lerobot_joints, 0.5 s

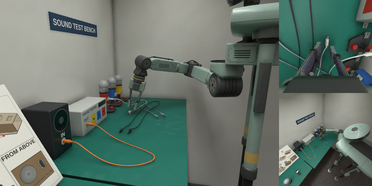R joints 60 94 -78 121 90 -88 -45, 690 24 851, 24 8 -97, 92 28 25, 25. Torso joints 577. Base. Camera 169 897 1145, 47 -86 -22, -88 -48 -1
{"j1.pos": 59.9, "j2.pos": 94.2, "j3.pos": -77.6, "j4.pos": 121.0, "j5.pos": 89.8, "j6.pos": -88.0, "j7.pos": -45.4, "grip.pos": 21, "t1.pos": 577.4, "forward.pos": 0.0, "left.pos": 0.0, "turn_left.pos": 0.0}

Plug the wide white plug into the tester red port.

{"j1.pos": 61.7, "j2.pos": 93.0, "j3.pos": -78.7, "j4.pos": 124.5, "j5.pos": 87.6, "j6.pos": -87.4, "j7.pos": -40.9, "grip.pos": 15, "t1.pos": 578.5, "forward.pos": 0.0, "left.pos": 0.0, "turn_left.pos": 0.0}
